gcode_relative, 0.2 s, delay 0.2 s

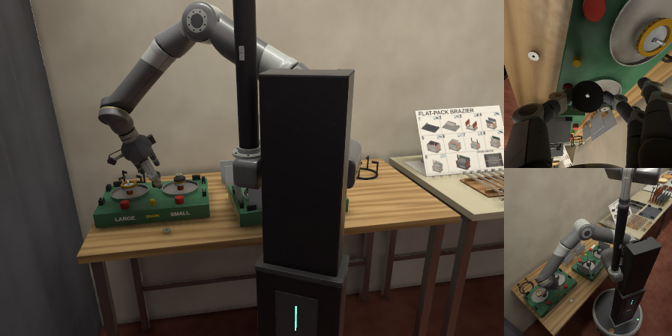R 96 585 158, 36 -15 -92, 67 73 14, 49, tips 0 -38 176, 30 95 176, 0 34 178, -30 95 176. Base. Camera -921 -193 656, 87 35 -36, 36 -93 -3

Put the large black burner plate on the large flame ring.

G91 G1 X3.4 Y18.5 Z4.2 A4.6 B5.8 C1.1 S34.3
